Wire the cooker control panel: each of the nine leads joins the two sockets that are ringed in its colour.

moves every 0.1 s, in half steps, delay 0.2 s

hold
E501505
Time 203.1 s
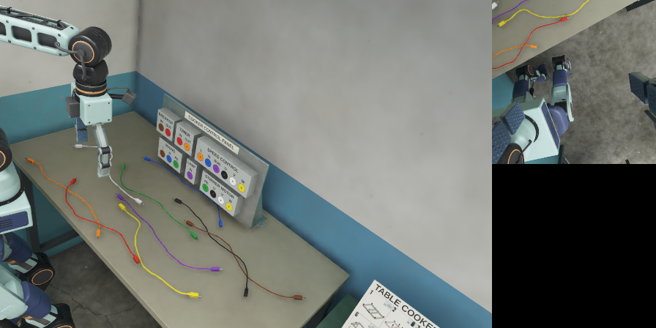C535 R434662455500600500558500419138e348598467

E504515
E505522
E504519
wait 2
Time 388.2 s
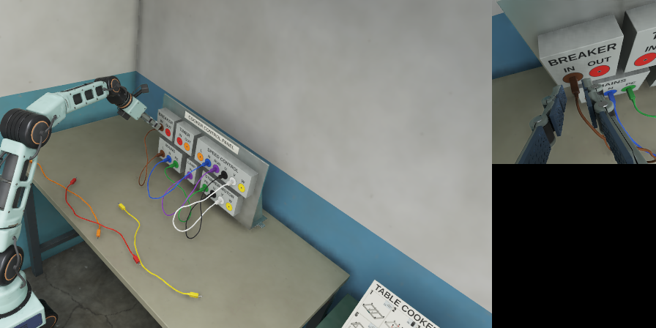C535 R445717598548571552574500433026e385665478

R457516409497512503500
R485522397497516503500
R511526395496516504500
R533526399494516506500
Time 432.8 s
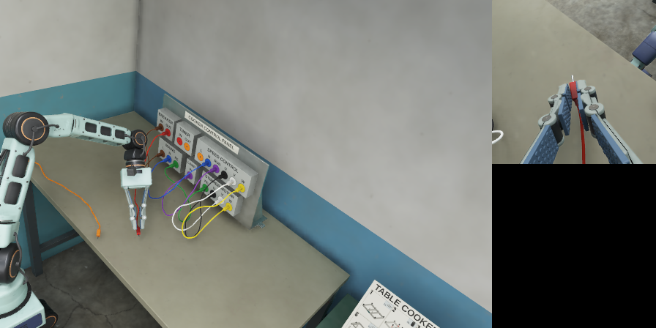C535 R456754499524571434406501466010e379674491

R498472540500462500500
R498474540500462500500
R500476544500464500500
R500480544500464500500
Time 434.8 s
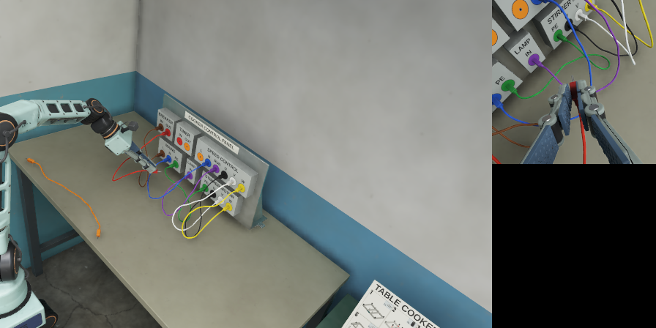C535 R455729546569571514519500402010e374656459

R508482544497464509500
R508482544496464510500
R510484545496464510500
R512486545496464507500
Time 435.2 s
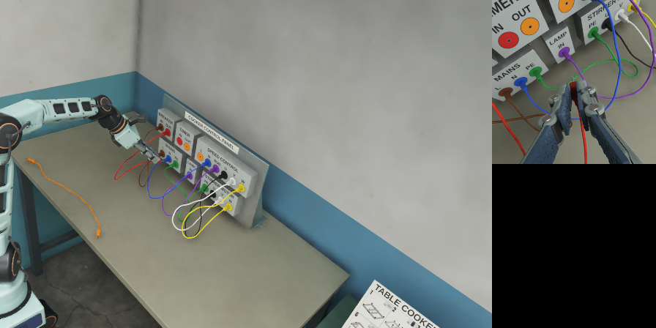C535 R456725555559575530545500411010e377655457

R512488545500464500500
R514490543508466491500
R520490546511474488500
R525492552510486490500
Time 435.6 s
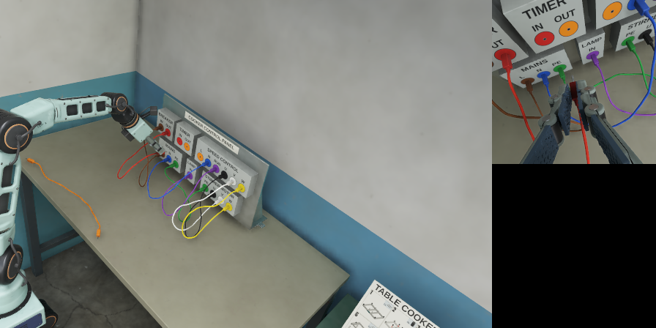C535 R459722565548577543567500425010e382656460

R524498547507494493500
R521500533
R516498521
R512502511
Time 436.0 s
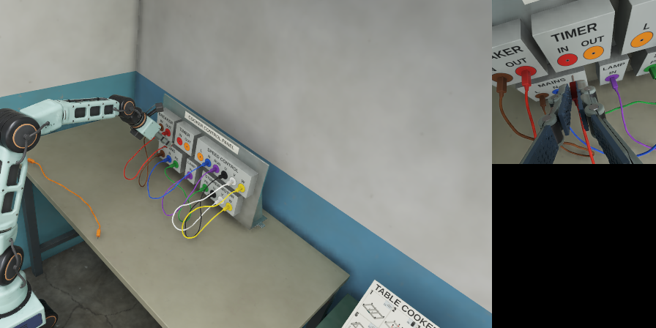C535 R464721575548571552574500432010e385658464

R506502506
R503500503
hold
hold
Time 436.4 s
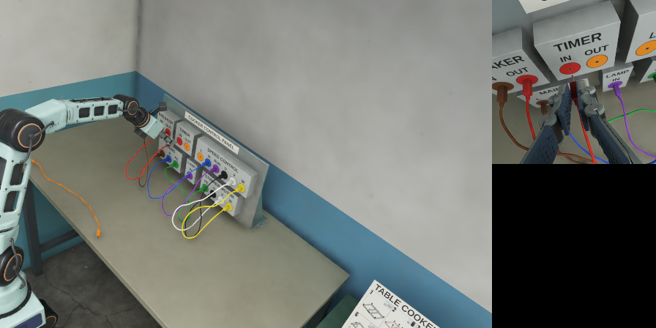C535 R466721578548571552574500432010e386660467

R504500504
R509502508
R510502512
R510500512
R510500512
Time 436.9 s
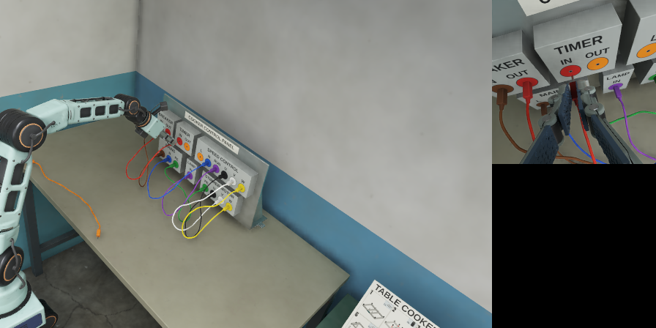C535 R467721579548571552574500432010e387660469

R509502508
R506500506
R506500506
hold
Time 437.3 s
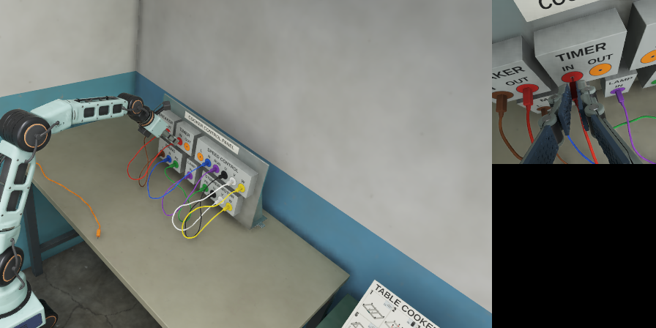C535 R469721581547571552574500432010e388662471

hold
R510500510503500497500
R516500515
R519500521504500496500
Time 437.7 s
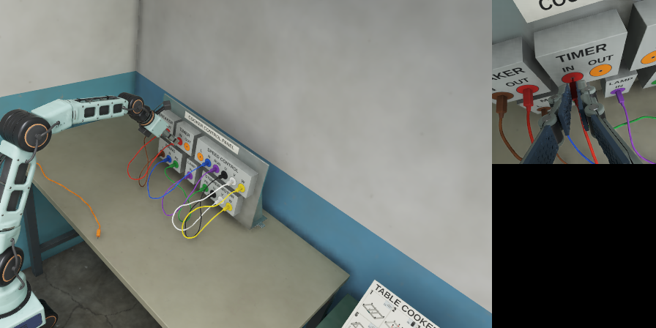C535 R469721581547571552574500432010e389662472

R523502525
R522502523
hold
hold
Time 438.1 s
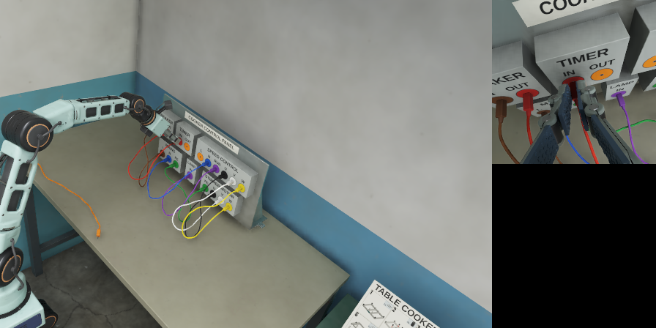C535 R470721583548571552574500432010e390663474

R510502510
R503500503503500497516
R503500503
hold
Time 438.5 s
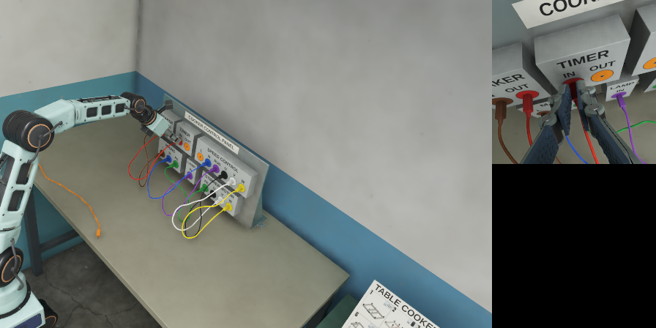C535 R470721583548571552574500432010e390663474

hold
R499500499
hold
hold
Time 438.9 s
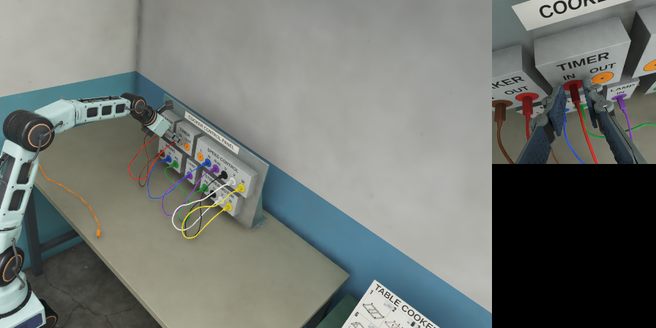C535 R471721583548570552574500432026e389663474

hold
R493490493
R484480482499500501500
R467470463496502504500
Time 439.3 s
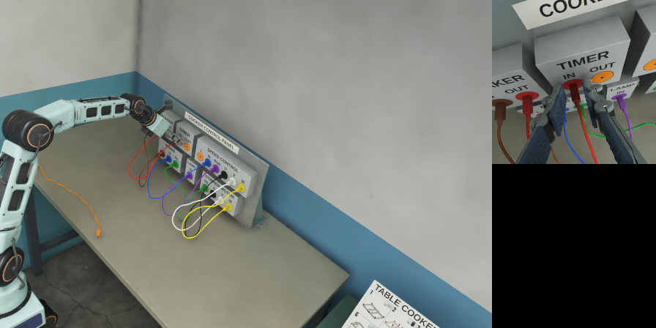C535 R471721583548570552574500432026e389663473

R452470449492508509500
R448480448493520507500
R454496453497530503500
R456508456500536497500
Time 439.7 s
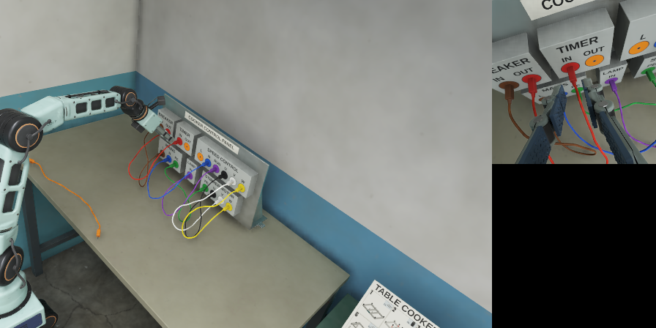C535 R463715574548573548571500429026e385659466

R462510459504540493500
R465514461504540493500
R466516460501538496500e465500502
R468518458500540497500
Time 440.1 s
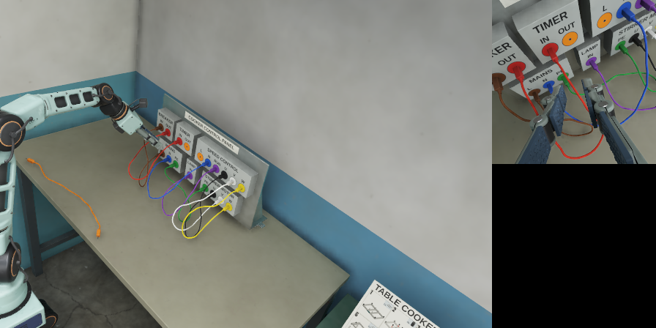C535 R454716565561571535549500413026e377656461

R471520458500540500500
R473520455500540500500
R473522455500540500500
R473524458500540500500
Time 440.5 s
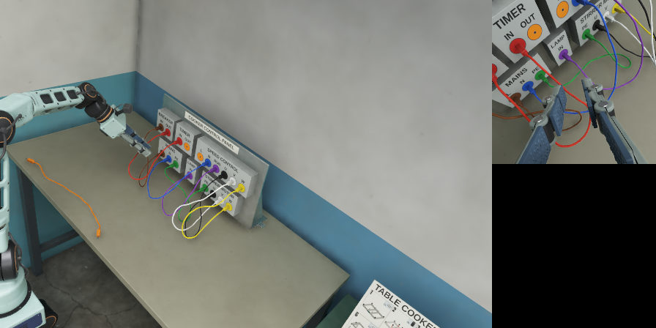C535 R447720555569570516522501402026e371657462

R475524457499538501500
R475524457499538501500
R478524457499538501500
R479524458499538501500
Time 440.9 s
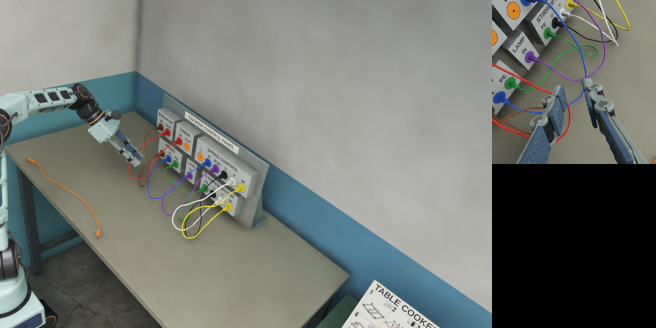C535 R441725545571570495493501400026e367659466

R479524455500540500500
R478526457500540500500
R479526458499538501500
R480526457499538501500
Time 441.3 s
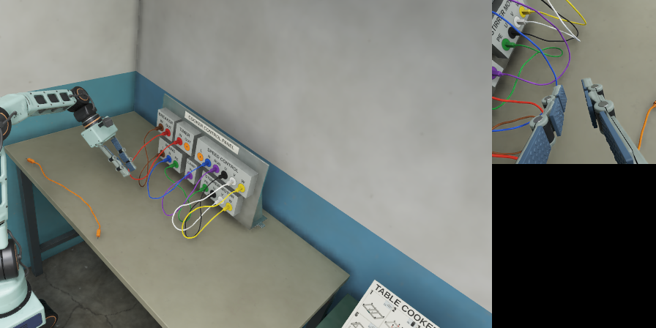C535 R437731536566570475464501407026e364662472

R479524455500538500500
R479524455500540500500
R479524455500540500500
R479526455499538501500
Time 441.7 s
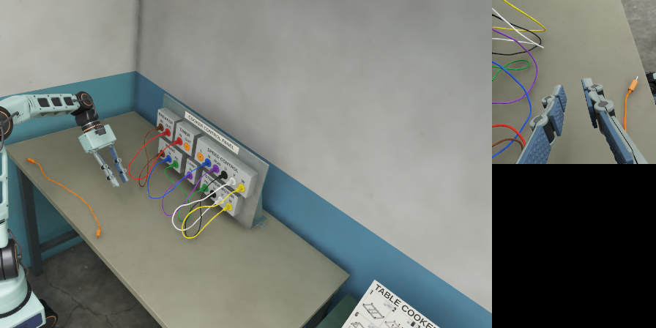C535 R432736526557570457439501421026e362665477

R480524454500538503500
R482524455501538501500
R480524457500538500500
R481522462500534500500
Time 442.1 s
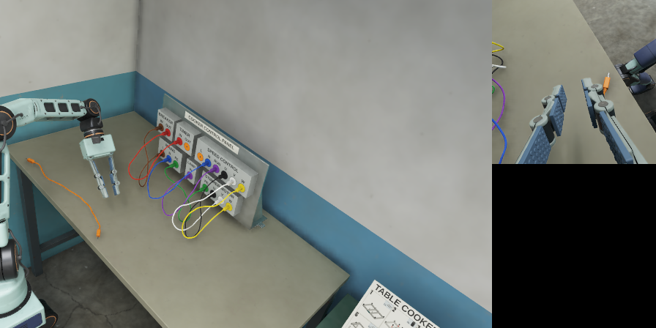C535 R428741516541571443419500442026e362667481

R485518466500526500500
R488516469500518500500
R488514475500512500500
R491510483
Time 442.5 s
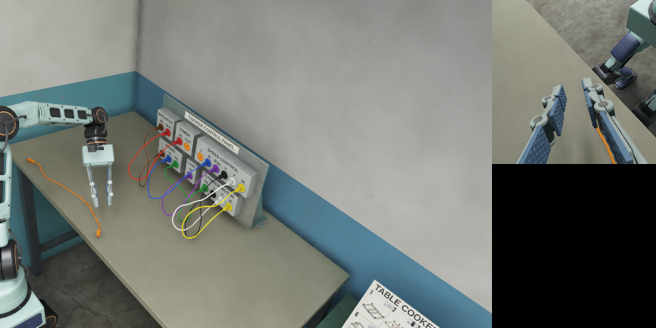C535 R424746508527571435408501462026e363668482

R494506489
R497502494
hold
hold
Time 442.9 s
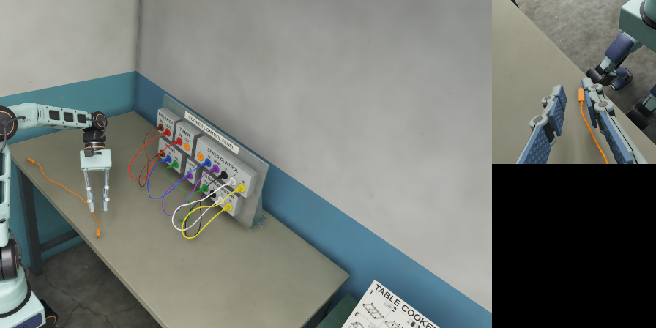C535 R422748505525571434406501465026e363667481

R501510496499502501500
R503524491499504501500
R505544486500506500500
R507556481500506500500
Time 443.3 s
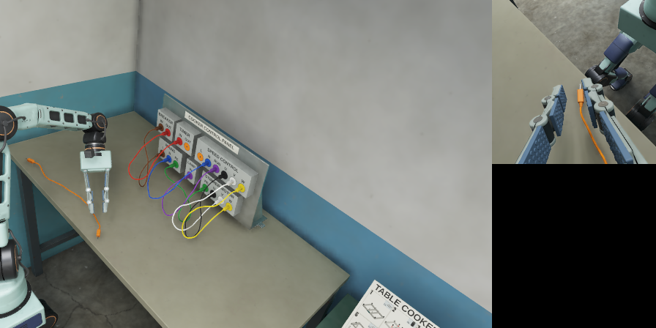C535 R422749504524571433406500466026e363667481

R505558483500506500500
R503548491501504501500
R501536496
R501524499501502499500
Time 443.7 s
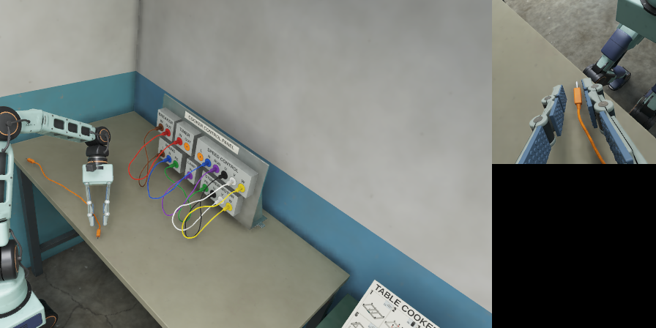C535 R423761500521570432404500471026e363670485

R500516500
R500510500
R500504500
R500502500
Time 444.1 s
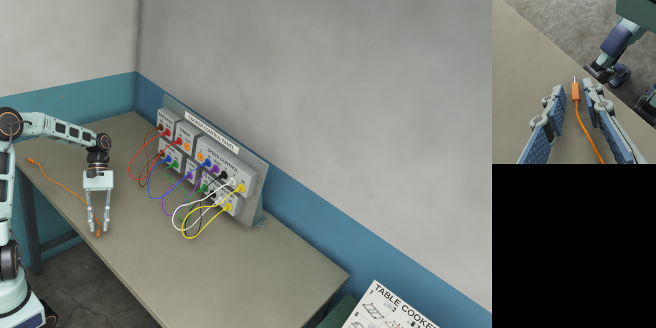C535 R424766500520571432404500472026e363673488

hold
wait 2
R499500501500500500474
hold
R500500500
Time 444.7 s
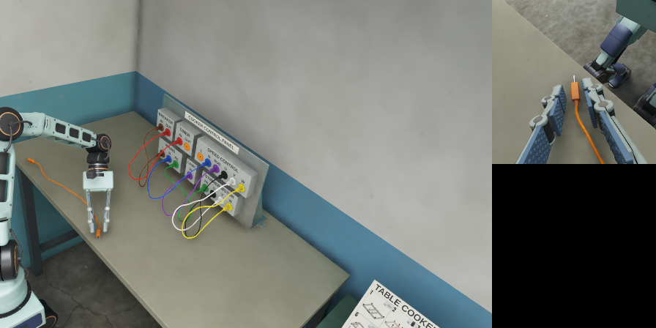C535 R424767500520571432404500472026e363673488

hold
hold
hold
hold
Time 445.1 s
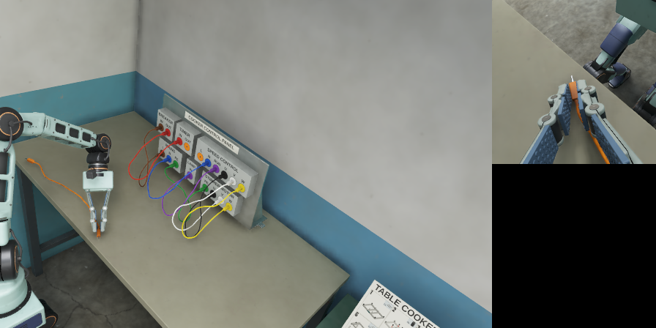C535 R424767500520571432404500472011e363673488

hold
R500494500
R500480500
R503462503503496503500
R509442505507490504500
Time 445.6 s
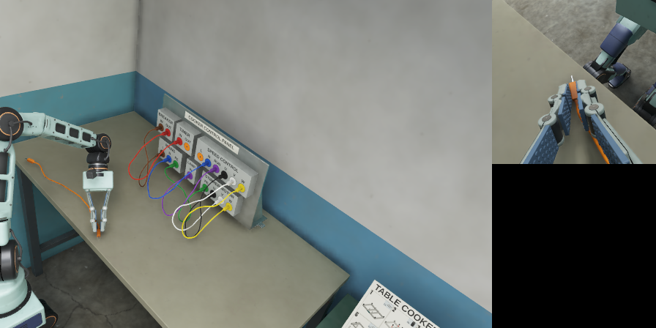C535 R424766500520571432404500472010e363673488

R514438508513482504500
R519450509517474505500
R520464511517470508500
R523470514517470511500
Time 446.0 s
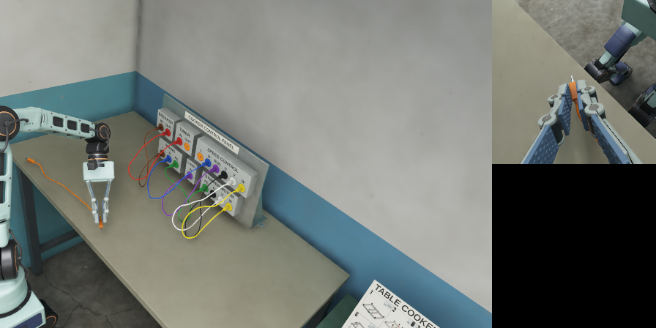C535 R425755501524575438407500464010e365666479

R526472516517468511500
R526476516517468511500
R527476518516468512500
R532476519514468511500
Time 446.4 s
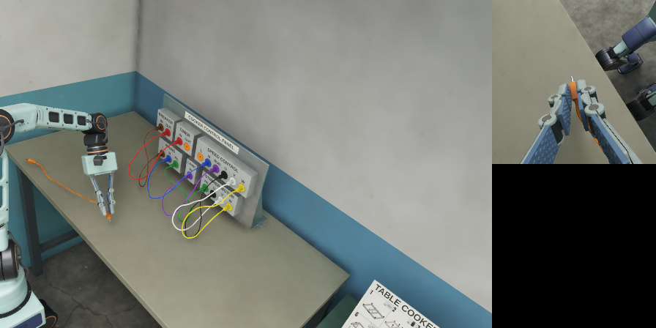C535 R430748504530584456417500444010e369658464

R530478523509466508500
R529480525500464500500
R529480528496466493500
R530478529494464489500
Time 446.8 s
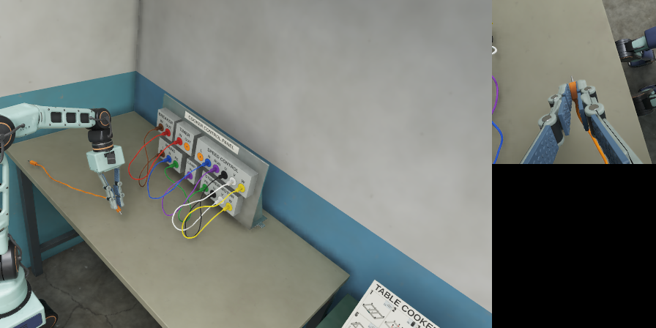C535 R437743508532591472434500425010e375654454

R529478528493464487500
R526478528494464486500
R528480526494464486500
R529480525497466486500
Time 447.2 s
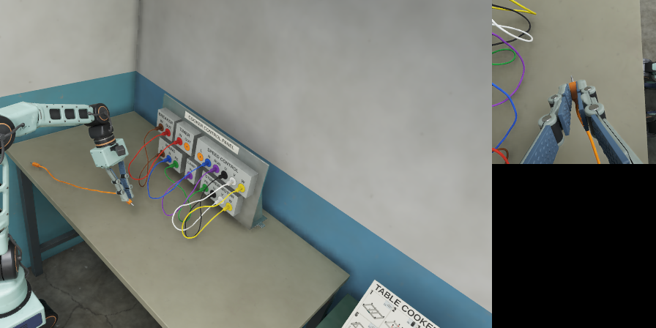C535 R443738514544587478456500410010e375654454

R528480526497464486500
R526480525498464487500
R528480526500464486500
R529480525501464487500
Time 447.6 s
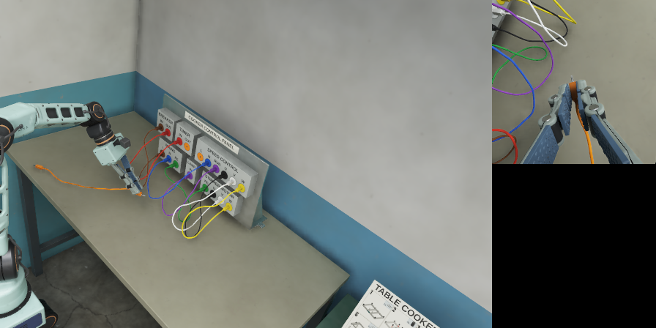C535 R449734520557581489482500402010e376653450

R529480525500464492500
R532480525501464496500
R535480527500464503500
R536482526499464507500
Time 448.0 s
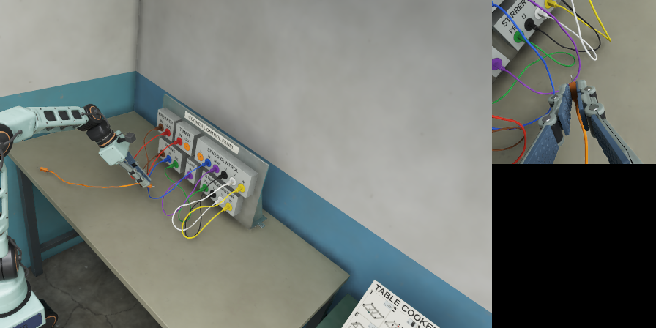C535 R455730526565576506509500400010e378652444

R535484527496464510500
R535486527496464510500
R535486530496464510500
R536486532496462507500
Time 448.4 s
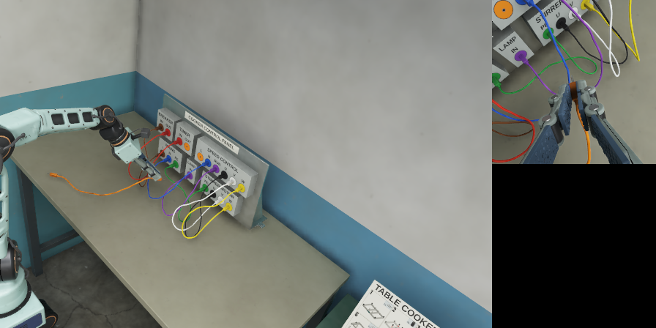C535 R463726532558579522536500407010e380652442

R536488532499462501500
R533490532504462496500
R536492537510468490500
R549492550514476485500e511510535
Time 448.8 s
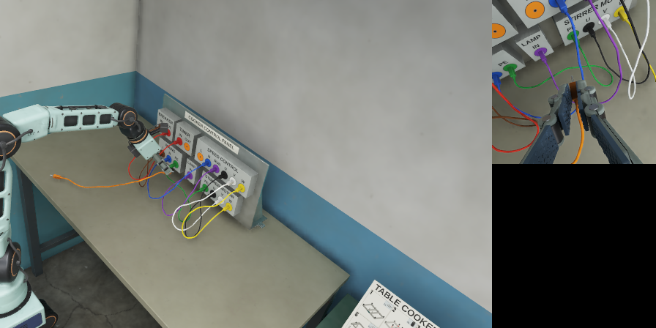C535 R470723539546582534559500420010e381653450

R557494557515486484500
R555496555512494487500
R544500544508498491500
R528502532
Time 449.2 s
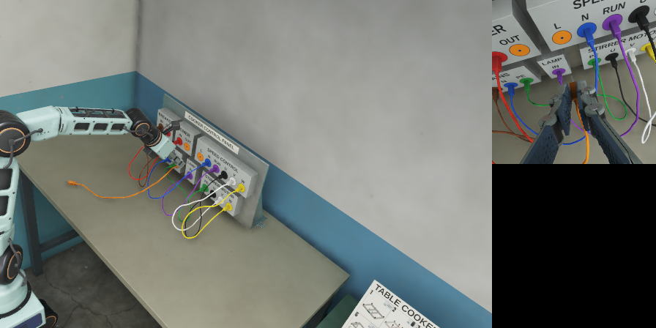C535 R480721549545575549573501432010e384656457

R516502521503500497500
R510500512
R506500508
R504500504
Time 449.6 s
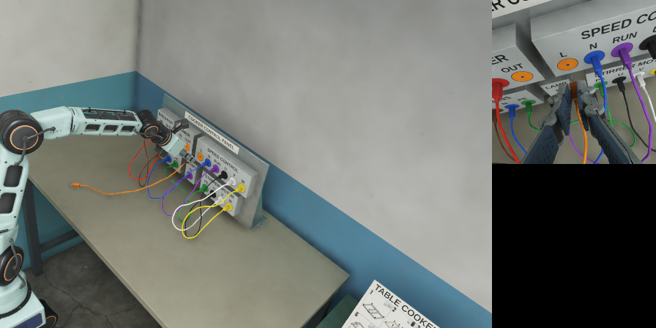C535 R488721556548571552574500432010e388658464

hold
hold
hold
hold
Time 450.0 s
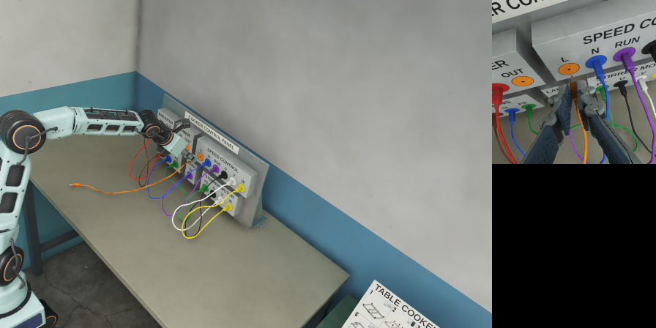C535 R489721557548571552574500432010e389659465

hold
R503500506
R506500511
R509502514
R510500512
R512500511
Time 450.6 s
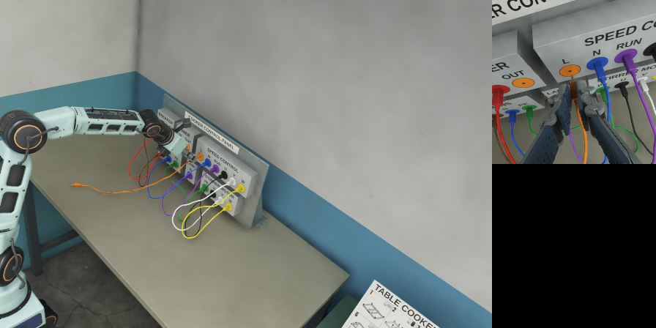C535 R489721559548571552574500432010e389660467

R510500510
R507500507
hold
hold
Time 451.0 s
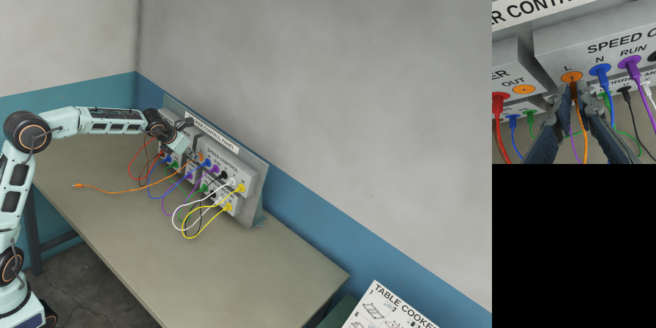C535 R491721561547571552574500432010e391661469

R509500511
R515500517
R519502521503500497500
R523504525506500494500
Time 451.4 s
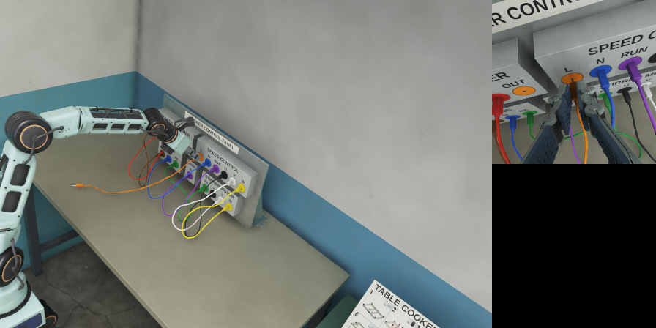C535 R492721561547571552574500432010e391662470

R520504522
hold
hold
hold
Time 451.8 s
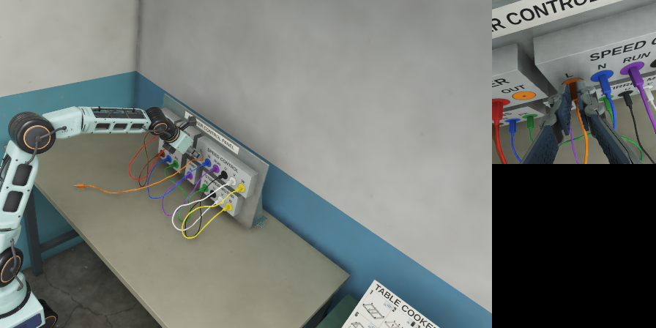C535 R493721563547571552574500432010e393663472

R509502511503500497500
R503500503500500500516
R501500501
hold
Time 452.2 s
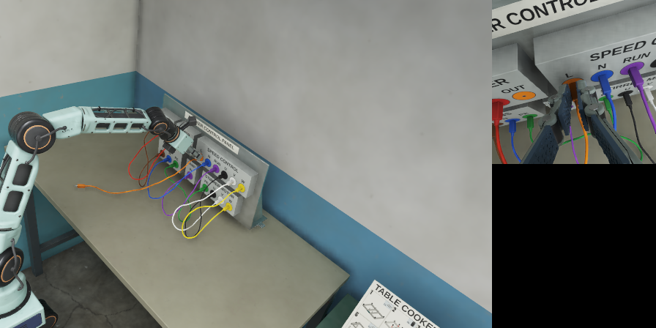C535 R493721563547572552574500432010e393663472

hold
hold
hold
hold
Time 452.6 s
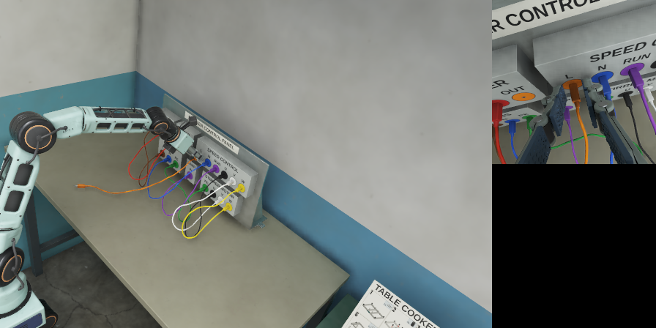C535 R493721563547571552574500432026e393663472

R493492493
R484482485499500501500
R469470465496498504500
R456468450490494507500
R455476449489484509500
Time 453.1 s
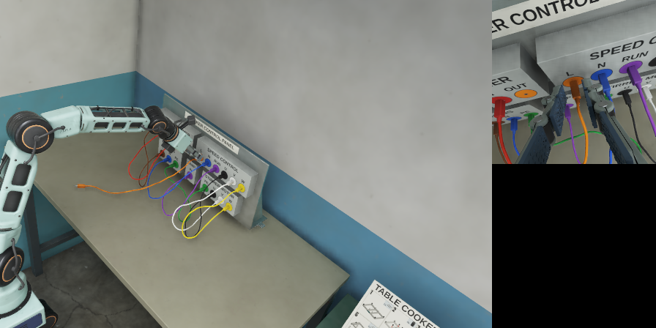C535 R491719561547572552574500433026e391661470

R459494456488472510500
R465506461492466506500
R467508465500464500500
R464510468504462498500
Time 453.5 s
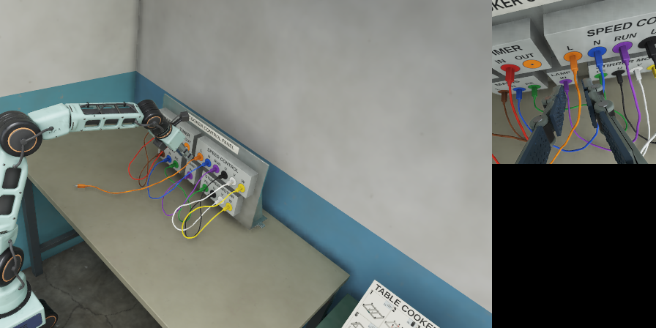C535 R482715551537578551581500442026e389657459

R463512475507464498500
R460514481510464498500
R460516484510464498500
R460516490507464498500
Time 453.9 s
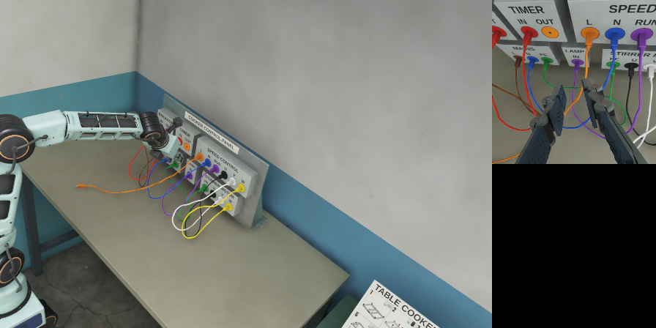C535 R474717544522576561594500466026e389654450

R456518494506462500500
R456518497503462500500
R458518501500462500500
R456518503500462500500
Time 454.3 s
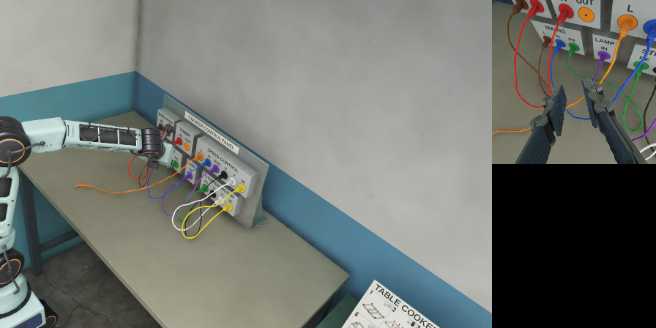C535 R465720542505572570600500493026e389654446

R456520505501462501500
R458518507501462501500e518510533
R459520508499462501500
R455520510499462501500
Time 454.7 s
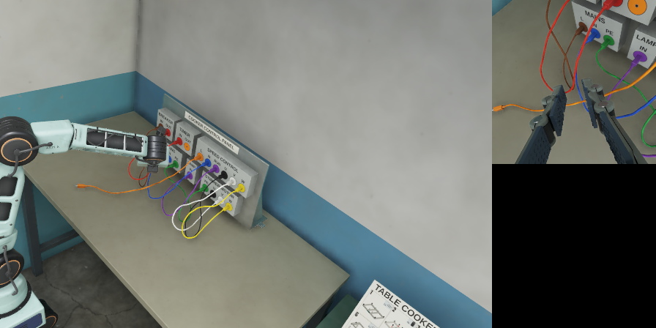C535 R455724542485571569598500522026e393655450

R456520508500462500500
R458518510500462500500
R458518510500464500500
R458518510500464500500
